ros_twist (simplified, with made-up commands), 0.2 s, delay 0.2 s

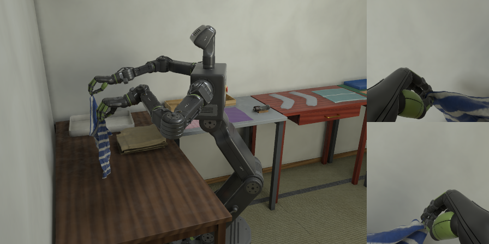R 663 28 348, 57 31 -76, 67 37 65, 0, tips 15 48 120, 22 54 125, 4 54 125, -12 50 122, -28 51 110. L 474 380 342, 50 27 -82, -72 -40 -57, 0, tips 17 -47 121, 22 -58 126, 4 -51 124, -13 -50 122, -28 -52 109. Base. Camera -127 1755 899, 15 -92 -37, -99 -16 -1

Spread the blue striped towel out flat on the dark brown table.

right_twist: {linear: {x: -0.015, y: 0.041, z: 0.043}, angular: {x: 0.00, y: 0.00, z: 0.00}}
right_gripper: {position: 0.000}
right_thumb: {thumb_x: 0.000, thumb_y: 0.000, thumb_z: 0.000}
right_index: {index_x: 0.000, index_y: 0.000, index_z: 0.000}
right_middle: {middle_x: 0.000, middle_y: 0.000, middle_z: 0.000}
right_ring: {ring_x: 0.000, ring_y: 0.000, ring_z: 0.000}
right_little: {little_x: 0.000, little_y: 0.000, little_z: 0.000}
left_twist: {linear: {x: -0.037, y: 0.076, z: 0.041}, angular: {x: 0.01, y: -0.03, z: 0.04}}
left_gripper: {position: 0.000}
left_thumb: {thumb_x: 0.000, thumb_y: 0.000, thumb_z: 0.000}
left_index: {index_x: 0.000, index_y: 0.000, index_z: 0.000}
left_middle: {middle_x: 0.000, middle_y: 0.000, middle_z: 0.000}
left_ring: {ring_x: 0.000, ring_y: 0.000, ring_z: 0.000}
left_little: {little_x: 0.000, little_y: 0.000, little_z: 0.000}
cmd_vel: {linear: {x: 0.000, y: 0.000}, angular: {z: 0.00}}
